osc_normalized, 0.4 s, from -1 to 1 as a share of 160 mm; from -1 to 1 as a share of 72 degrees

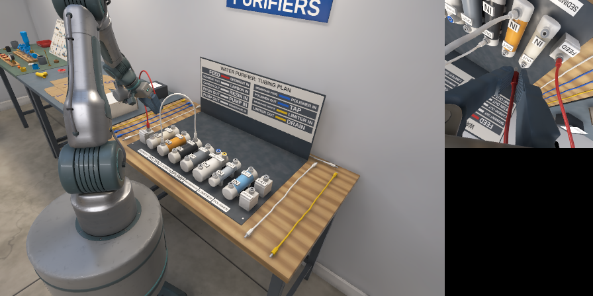R 350 458 181, 53 -4 -85, -39 88 -28, 11. Base. Camera 14 -581 727, 45 68 -57, 85 -53 4

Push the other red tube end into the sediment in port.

[-0.253, -0.063, -0.187, 0.193, 0.013, -0.235, 1.00, 0.000, 0.000, 0.000]
